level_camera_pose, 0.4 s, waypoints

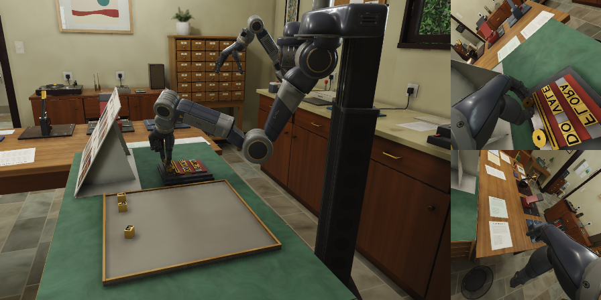R 20 135 1558, 0 100 0, -96 0 29, 96, tips 15 -12 123, 21 106 124, 4 106 125, -13 107 122, -28 104 102. L -196 397 1063, 2 100 -6, 39 -6 -92, 19, tips 16 -28 124, 23 -63 125, 6 -62 125, -10 -43 56, -22 -42 51. Base. Camera 446, 1 32 95, 100 -2 0
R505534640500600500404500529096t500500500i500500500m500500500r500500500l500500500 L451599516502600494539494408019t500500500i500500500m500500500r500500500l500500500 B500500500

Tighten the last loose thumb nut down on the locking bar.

R505534639 L451599516503600494540494409006t500498500i500501500m500501500l501500500
